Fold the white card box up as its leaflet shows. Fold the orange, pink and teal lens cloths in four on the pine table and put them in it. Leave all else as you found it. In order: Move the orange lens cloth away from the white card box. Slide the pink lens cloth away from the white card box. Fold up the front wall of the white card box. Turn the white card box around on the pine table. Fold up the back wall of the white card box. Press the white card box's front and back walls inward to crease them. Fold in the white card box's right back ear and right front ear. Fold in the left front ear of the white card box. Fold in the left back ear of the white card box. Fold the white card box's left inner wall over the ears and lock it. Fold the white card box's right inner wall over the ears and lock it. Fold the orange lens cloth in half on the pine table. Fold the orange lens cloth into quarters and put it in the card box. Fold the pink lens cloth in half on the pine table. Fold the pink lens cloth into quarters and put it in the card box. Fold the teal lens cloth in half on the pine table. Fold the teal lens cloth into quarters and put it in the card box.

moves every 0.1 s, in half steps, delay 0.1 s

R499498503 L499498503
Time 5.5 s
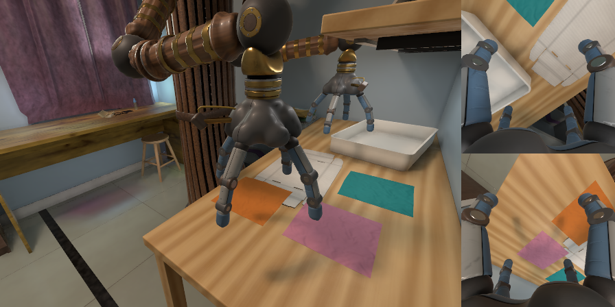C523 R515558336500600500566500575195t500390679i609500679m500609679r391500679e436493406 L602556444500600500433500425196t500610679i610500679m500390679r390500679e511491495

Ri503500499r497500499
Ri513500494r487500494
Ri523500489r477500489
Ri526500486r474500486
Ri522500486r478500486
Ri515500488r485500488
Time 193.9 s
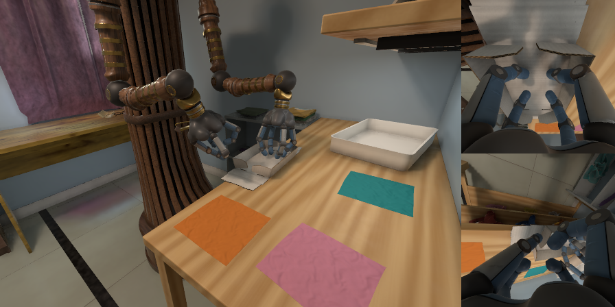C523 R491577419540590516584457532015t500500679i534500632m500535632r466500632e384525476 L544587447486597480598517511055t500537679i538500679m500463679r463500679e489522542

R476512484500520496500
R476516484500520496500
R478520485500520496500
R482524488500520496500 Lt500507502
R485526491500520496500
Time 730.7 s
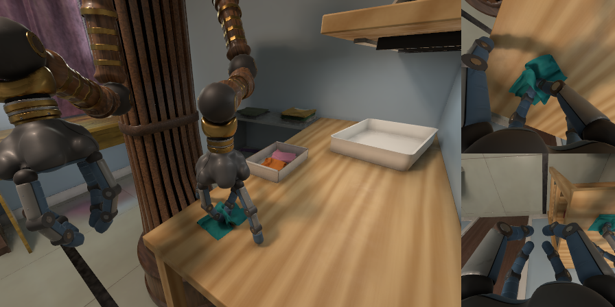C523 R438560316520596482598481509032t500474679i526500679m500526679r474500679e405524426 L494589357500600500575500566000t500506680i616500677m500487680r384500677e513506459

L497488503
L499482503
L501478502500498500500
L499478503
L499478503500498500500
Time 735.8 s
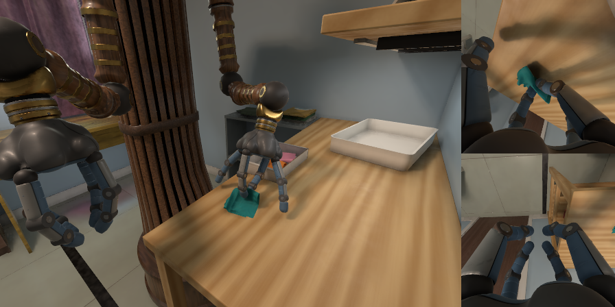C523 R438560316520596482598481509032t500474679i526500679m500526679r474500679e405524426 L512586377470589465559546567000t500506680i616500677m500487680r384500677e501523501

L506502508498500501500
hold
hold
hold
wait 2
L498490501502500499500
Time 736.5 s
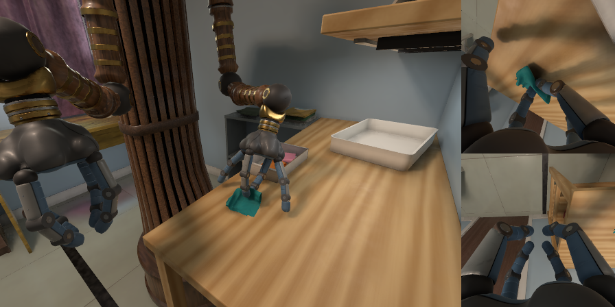C523 R438560316520596482598481509032t500474679i526500679m500526679r474500679e405524426 L513587378469588464559547566000t500506680i616500677m500487680r384500677e500523501

L496480500504500498500
L495476498503502497500
L495476498505502496500
L496472500506500498500
L497470499505500496500
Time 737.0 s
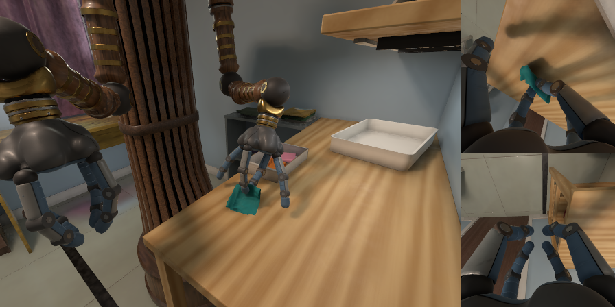C523 R438560316520596482598481509032t500474679i526500679m500526679r474500679e405524426 L512582377471590468560543567000t500506680i616500677m500487680r384500677e502522499

L498470501505500496500
L497468503507500495500
L497466503507500495500
L500464504506500498500
L501462508504500498500
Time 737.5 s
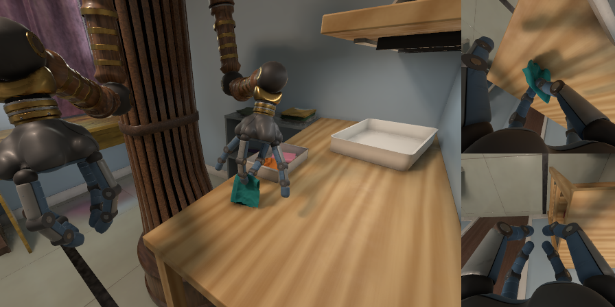C523 R438560316520596482598481509032t500474679i526500679m500526679r474500679e405524426 L511573377475593473562537570000t500506680i616500677m500487680r384500677e504522497

L503460512503500497500
L505458515505500496500
L506458519506500498500
L507462521506500498500
L510468522505500496500
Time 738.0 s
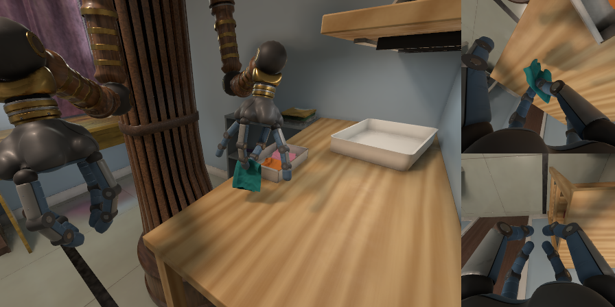C523 R438560316520596482598481509032t500474679i526500679m500526679r474500679e405524426 L513562381478595476562532571000t500506680i616500677m500487680r384500677e505521496

L510476524
L509482526504500498500
L509486531
L512488534
L514488538
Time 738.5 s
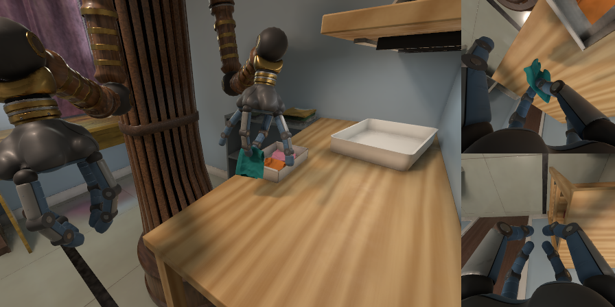C523 R438560316520596482598481509032t500474679i526500679m500526679r474500679e405524426 L516557388480596479563529572000t500506680i616500677m500487680r384500677e503522499

L516490541
L516490543502500499500
L517492545
L519494544
L518494542
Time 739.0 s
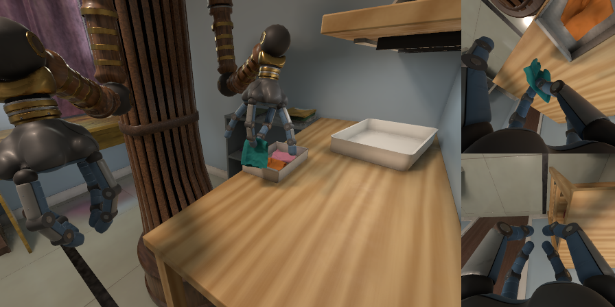C523 R438560316520596482598481509032t500474679i526500679m500526679r474500679e405524426 L520554398481596479563529572000t500506680i616500677m500487680r384500677e497523505

L517496540502498499500
L517498539
L518500536
L517502534499500498500
L516506532
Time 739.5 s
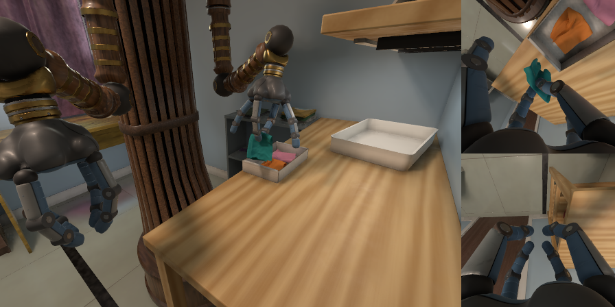C523 R438560316520596482598481509032t500474679i526500679m500526679r474500679e405524426 L526554408481596479562528573000t500506680i616500677m500487680r384500677e492524509

L515506530499500498500
L515508529
L515512529499500498500
L516512526
L513512525
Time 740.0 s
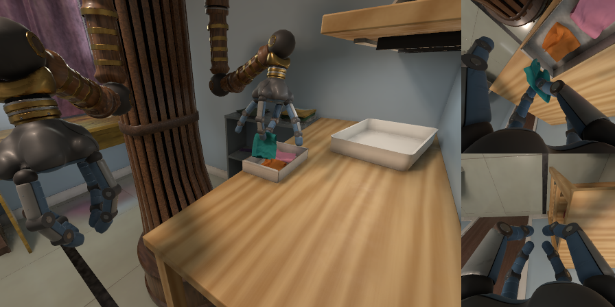C523 R438560316520596482598481509032t500474679i526500679m500526679r474500679e405524426 L530557416482596478563528573000t500506680i616500677m500487680r384500677e487524513

L514512522499498498500
L511512521
L511510519
L510510518499500498500
hold
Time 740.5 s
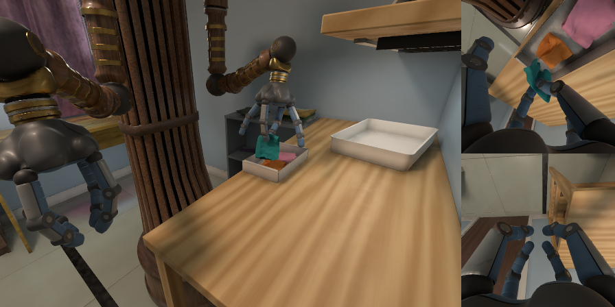C523 R438560316520596482598481509032t500474679i526500679m500526679r474500679e405524426 L533560421483596477563528573000t500506680i616500677m500487680r384500677e484524516

hold
L499498503
hold
hold
hold
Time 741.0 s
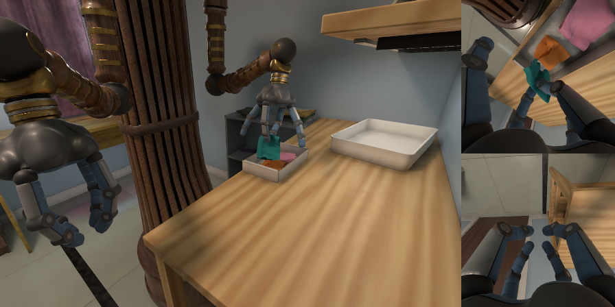C523 R438560316520596482598481509032t500474679i526500679m500526679r474500679e405524426 L534561421484596477563528573000t500506680i616500677m500487680r384500677e484524516

hold
hold
hold
hold
hold
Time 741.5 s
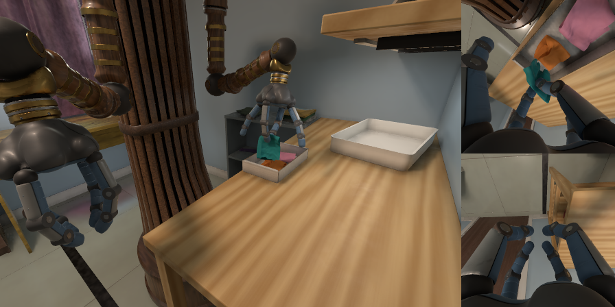C523 R438560316520596482598481509032t500474679i526500679m500526679r474500679e405524426 L534561421484596477563528573000t500506680i616500677m500487680r384500677e484524516

L502504504
L503510507
L504514509
L504514509
L504516509498500501500
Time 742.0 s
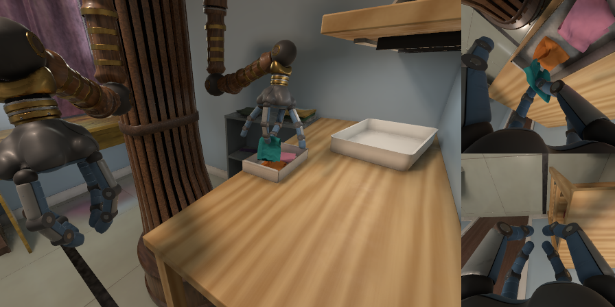C523 R438560316520596482598481509032t500474679i526500679m500526679r474500679e405524426 L535563422484596477563528573000t500506680i616500677m500487680r384500677e483524516

L507516510
L507516512
L508516514
L508518514498500501500
L510516513
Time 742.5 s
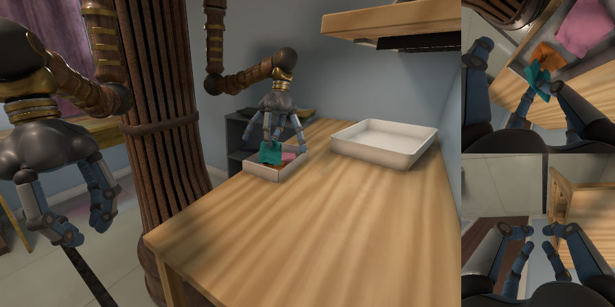C523 R438560316520596482598481509032t500474679i526500679m500526679r474500679e405524426 L536568425483596476563529572000t500506680i616500677m500487680r384500677e481524518

L512516517499500503500
L512516519
L512516519499500503500
L512516519e494500496
L515516520498500501500
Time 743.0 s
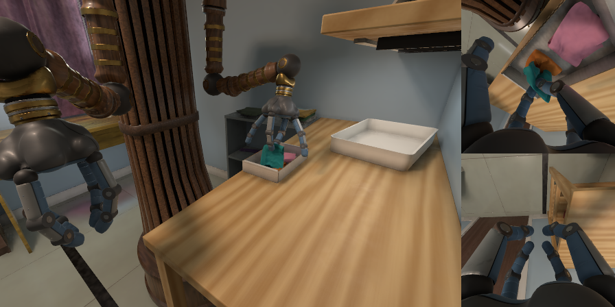C523 R438560316520596482598481509032t500474679i526500679m500526679r474500679e405524426 L540573429481595475562531572000t500506680i616500677m500487680r384500677e480523518

L515514520498500501500
L515512520499500503500
L514514518
L514514518
L512512519
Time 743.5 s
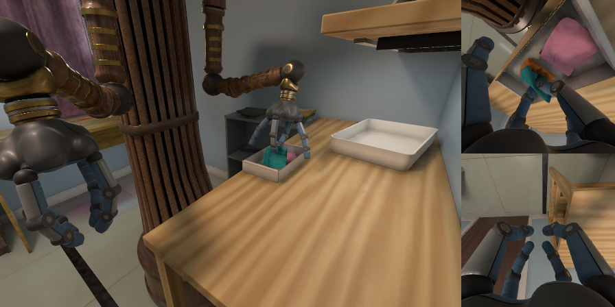C523 R438560316520596482598481509032t500474679i526500679m500526679r474500679e405524426 L544577433479594475562533572000t500506680i616500677m500487680r384500677e480523518

L512510519
L512510517503500501500
L512510517
L512510517
L511508515
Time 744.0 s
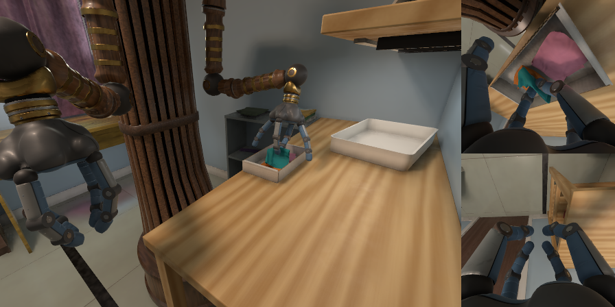C523 R438560316520596482598481509032t500474679i526500679m500526679r474500679e405524426 L548580437479595476561532572000t500506680i616500677m500487680r384500677e480524518

L508506514
L507506512
L507506510
hold
hold
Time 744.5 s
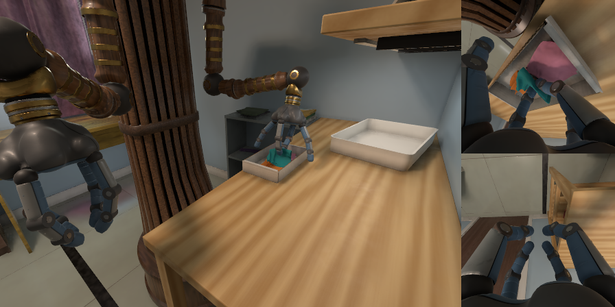C523 R438560316520596482598481509032t500474679i526500679m500526679r474500679e405524426 L550582440479595476561532572000t500506680i616500677m500487680r384500677e480524518

hold
L499500503
hold
L499500503
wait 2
Lt500488492i503500499m500520488r497500498
Lt500498496i514500493m500509494r486500492
Lt500513501i521500488m500498498r478500487
Lt500513499i517500490m500493499r479500487
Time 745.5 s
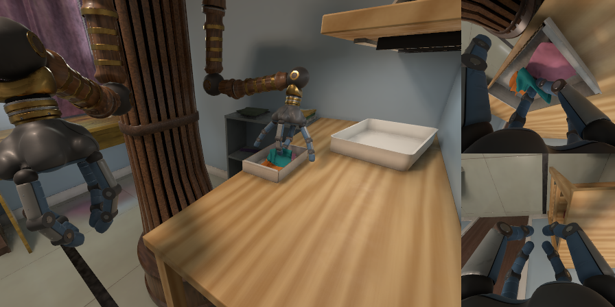C523 R438560316520596482598481509032t500474679i526500679m500526679r474500679e405524426 L550582440479595476561532572001t500509679i628500671m500489678r372500671e480524518

Lt500513500i516500489m500490501r484500489
Lt500505499i512500490m500493501r489500491
Lt500501500
hold
L499500503502500499500
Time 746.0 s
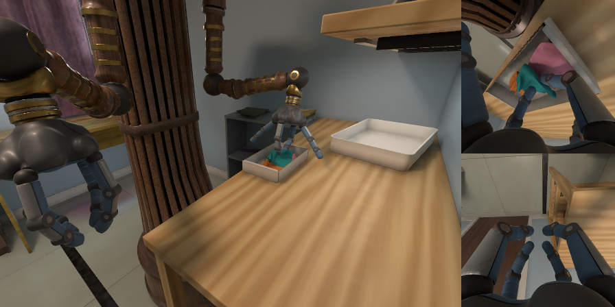C523 R438560316520596482598481509032t500474679i526500679m500526679r474500679e405524426 L550582440479595476561532572021t500520679i645500658m500480678r354500658e480524518

L502500506504500498500
L503498507507500495500
L503498507508500492500
L503498507509500492500
L506498508509500492500
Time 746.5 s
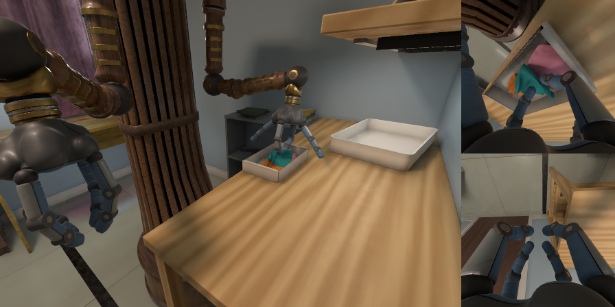C523 R438560316520596482598481509032t500474679i526500679m500526679r474500679e405524426 L551582442484597482563525574021t500520679i646500657m500480678r354500657e480524518

L507498510509500492500
L507500510511500491500
L506500508511500491500
L505498507509500492500
L503498507508500492500
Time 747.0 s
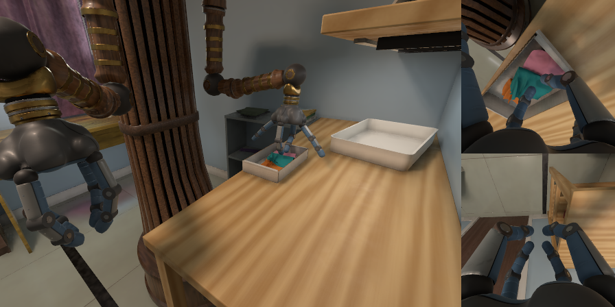C523 R438560316520596482598481509032t500474679i526500679m500526679r474500679e405524426 L553582444492599491564512576021t500520679i646500657m500480678r354500657e481524518

L503500507506500493500
L502500506505500496500
hold
hold
hold
L499488503
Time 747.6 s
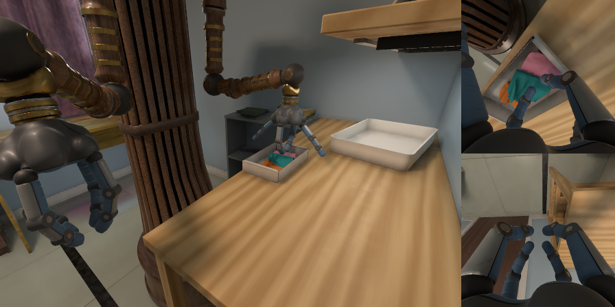C523 R438560316520596482598481509032t500474679i526500679m500526679r474500679e405524426 L554582445495600495565507576021t500520679i646500657m500480678r354500657e481524518

L500478504
L502470504
L502466504496502502500
L502464506493502503500
L503462507489500505500
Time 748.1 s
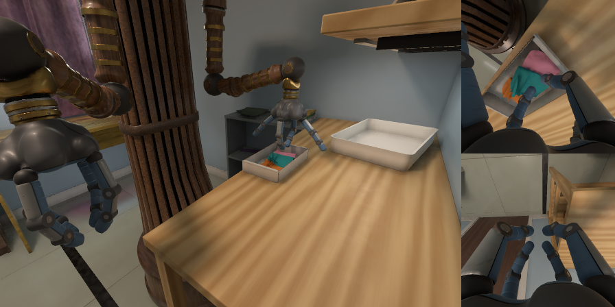C523 R438560316520596482598481509032t500474679i526500679m500526679r474500679e405524426 L554575445494600493565509575021t500520679i646500657m500480678r354500657e481524518

L504460509489498505500
L505460511489500505500
L505462511489500505500
L506466508489500505500
L506472508492500506500
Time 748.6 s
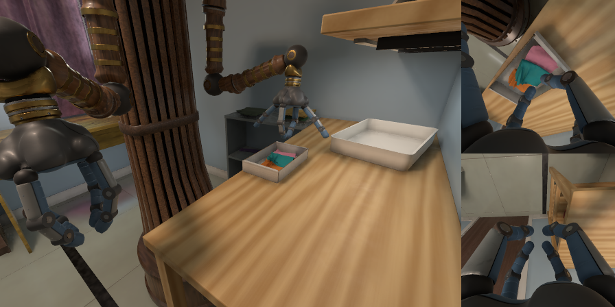C523 R438560316520596482598481509032t500474679i526500679m500526679r474500679e405524426 L555565447490598483564520574021t500520679i646500657m500480679r354500657e481524518

L504476509493500505500
L502486506
hold
hold
hold
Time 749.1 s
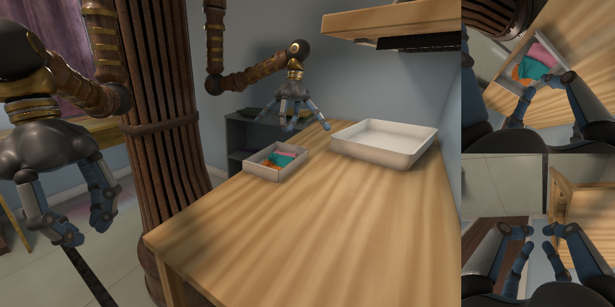C523 R438560316520596482598481509032t500474679i526500679m500526679r474500679e405524426 L556561448488597479564524573021t500520679i646500657m500480678r354500657e482524518

L499498503
hold
Rt500494500i506500500m500506500r495500500 L502496506499500498500t500506500m500494500
Rt500489500i511500500m500512500r489500500 L507494512t500512500m500489500
Rt500484500i516500500m500516500r484500500 L510492518497500497500t500516500m500484500
Rt500483500i518500500m500518500r482500500 L513488520t500517500m500482501
Rt500482500i519500500m500519500r481500500 L514486522497498497500t500517500m500481501
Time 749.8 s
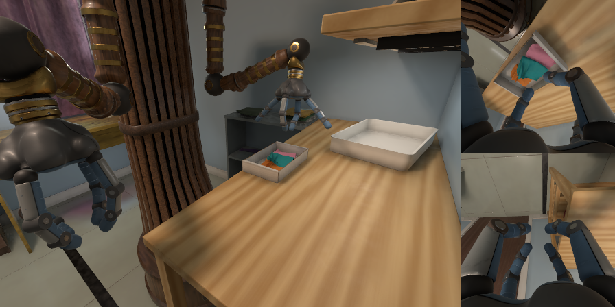C523 R438560316520596482598481509058t500461679i538500679m500538678r462500679e405524426 L558559450489597477564524573046t500534679i646500657m500468678r354500657e481524518

Rt500482500i519500500m500519500r481500500 L517486523496498495500t500518500m500481500
Rt500482500i519500500m500519500r481500500 L516488528496500495500t500518500m500481500
Rt500483500i519500500m500519500r481500500 L517486530497500497500t500518500m500481500
Rt500483500i519500500m500519500r481500500 L519486529496500495500t500517500m500481500
Rt500483500i519500500m500519500r481500500 L522486530498500494500t500517500m500481500
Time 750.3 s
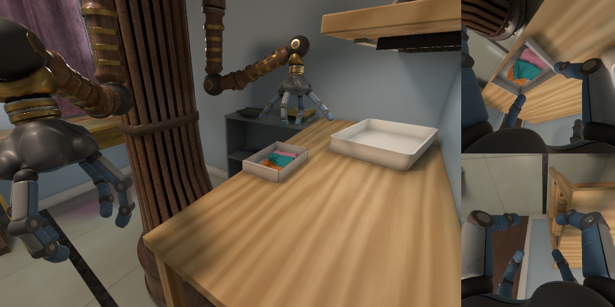C523 R438560316520596482598481509114t500433679i566500679m500566679r434500679e405524426 L563556456493596474564525572103t500562679i646500657m500440679r354500657e480523519

Rt500482500i519500500m500519500r481500500 L521488533496498495500t500518500m500481500
Rt500482500i518500500m500518500r482500500 L521488534496498495500t500518500m500481500
Rt500481500i518500500m500518500r482500500 L521488534496498495500t500518500m500481500
Rt500483500i518500500m500518500r482500500 L524490535498498494500t500519500m500482500
Rt500486500i518500499m500518500r482500500 L522492536498498494500t500517500m500482500
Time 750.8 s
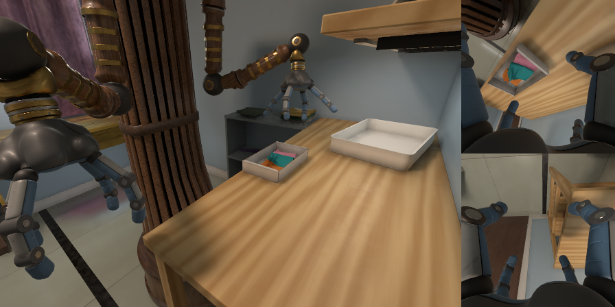C523 R438560316520596482598481509172t500403679i595500680m500595679r405500679e405524426 L569552465497595470565524572160t500590679i646500657m500411679r354500657e480523519

L522492536498498494500t500515500m500482499
Rt500493500 L522492536498498494500t500508500m500488499
L523492538499498494500t500507500
Rt500499500 L521492539499498494500
Rt500501500 L521492539498498494500t500501499e505500491
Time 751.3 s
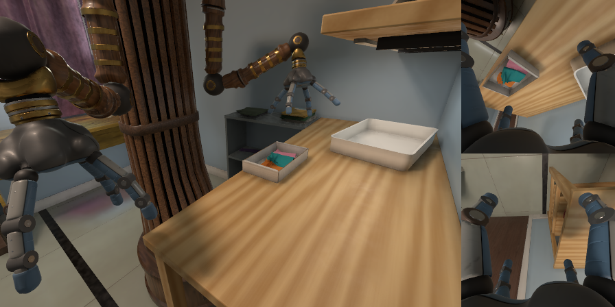C523 R438560316520596482598481509195t500389679i610500679m500610679r390500679e405524426 L576550474503595468565522573196t500610679i646500657m500390679r354500657e481523519

L520492537498498496500t500499500
L520494537498498496500
L520494537498498494500
L520494537499498494500
L518496536500498496500
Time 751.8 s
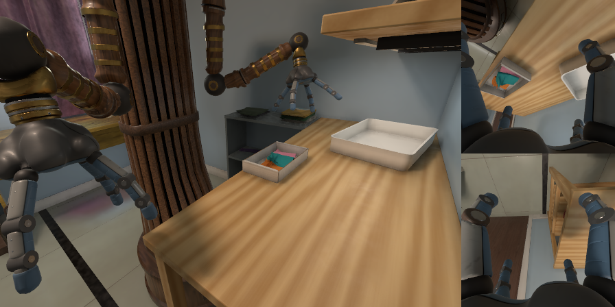C523 R438560316520596482598481509195t500391679i610500679m500610679r390500679e405524426 L582549484508594466564521573196t500610679i646500657m500390678r354500657e482524518

L517496534498498496500
L516496532498498496500
L515496530498498496500
L515498529498498496500
L512498528500498496500
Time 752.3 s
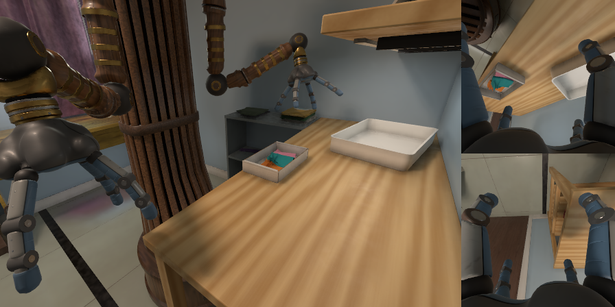C523 R438560316520596482598481509195t500391679i610500679m500610679r390500679e405524426 L588548493511593465564520574196t500610679i646500657m500390679r354500657e484524518

L510498524500498496500
L510498522498500496500
L507500517
hold
hold
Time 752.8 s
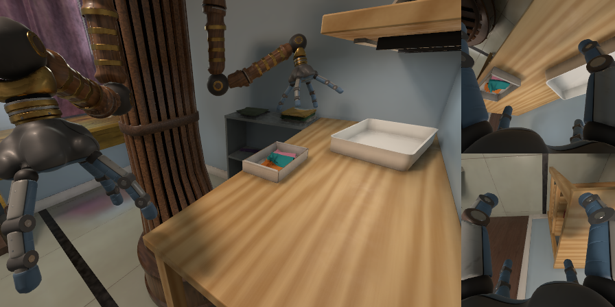C523 R438560316520596482598481509195t500391679i610500679m500610679r390500679e405524426 L591548498514592464564519574196t500610679i646500657m500390679r354500657e485524518

L498498501
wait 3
R498498501
hold
R498500501
R498500501
hold
hold
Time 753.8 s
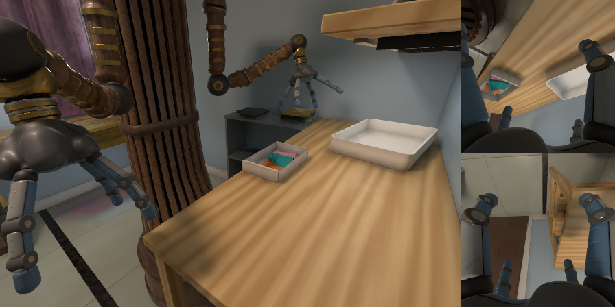C523 R438560316520596482598481509195t500391679i610500679m500610679r390500679e405524425 L591548498514592464564519574196t500610679i646500657m500390679r354500657e485524518

hold
hold
hold
hold
hold
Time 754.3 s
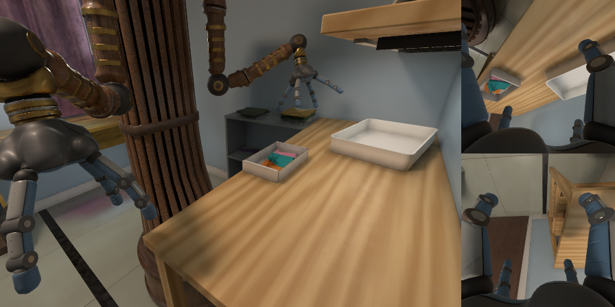C523 R438560316520596482598481509195t500391679i610500679m500610679r390500679e405524425 L591548498514592464564519574196t500610679i646500657m500390679r354500657e485524518

hold
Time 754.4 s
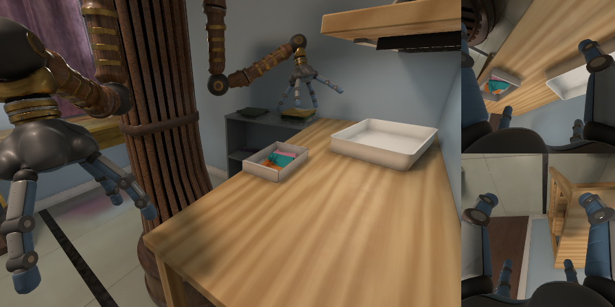C523 R438560316520596482598481509195t500391679i610500679m500610679r390500679e405524425 L591548498514592464564519574196t500610679i646500657m500390679r354500657e485524518

hold
hold
hold
hold
hold
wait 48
done
